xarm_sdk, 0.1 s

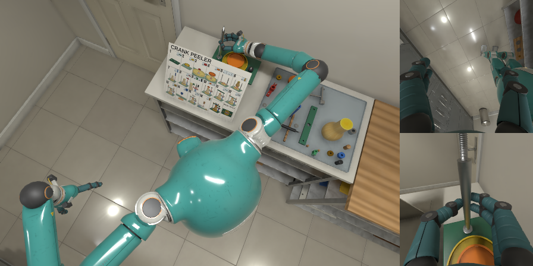R 537 -502 167, 90 27 -35, 29 -96 0, 9, tips 0 -13 145, 12 12 146, -12 13 146. L 232 430 278, 0 0 -100, 0 -100 0, 126, tips 0 75 145, 12 -74 147, -12 -74 147. Base. Camera -48 86 1131, 24 -18 -95, -60 -80 0
right.set_servo_cartesian([537.0, -501.6, 166.5, 179.3, -69.8, 17.6])
right.set_gripper_position(58)
right.move_thumb(0.0, -13.2, 144.6)
right.move_index(11.5, 12.1, 145.8)
right.move_middle(-11.5, 12.9, 145.9)
left.set_servo_cartesian([231.8, 430.1, 277.7, 180.0, 0.1, 0.0])
left.set_gripper_position(850)
left.move_thumb(0.0, 75.1, 145.4)
left.move_index(11.5, -74.0, 146.6)
left.move_middle(-11.5, -74.0, 146.6)
base.move(0.0, 0.0, 0.0)

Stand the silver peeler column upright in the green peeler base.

right.set_servo_cartesian([537.1, -501.2, 164.8, 179.4, -69.8, 17.5])
right.set_gripper_position(0)
right.move_thumb(0.0, 10.9, 131.6)
right.move_index(11.5, -6.2, 137.4)
right.move_middle(-11.5, -8.0, 136.1)
left.set_servo_cartesian([231.8, 430.2, 277.7, 180.0, 0.1, 0.0])
base.move(0.2, 0.2, 0.0)
